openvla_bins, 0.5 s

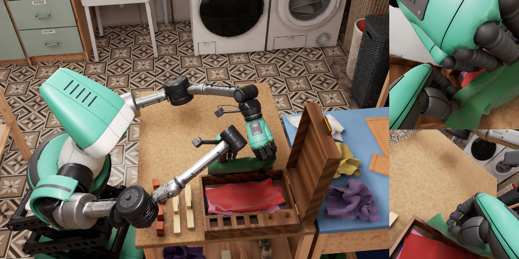R 88 102 1367, -1 74 67, -6 -67 74, 0, tips 14 46 123, 22 56 125, 3 47 124, -12 47 122, -28 49 110. L 224 92 1373, 35 68 65, -5 -68 74, 0, tips 14 -37 125, 19 -50 125, 4 -49 126, -12 -47 122, -27 -49 109. Base. Camera 1171, -4 -72 -70

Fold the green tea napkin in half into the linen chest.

130 154 121 122 129 127 0 128 128 128 128 128 128 128 128 128 128 128 128 128 128 128 130 154 122 122 129 130 0 128 128 128 128 128 128 128 128 128 128 128 128 128 128 128 128 128 128
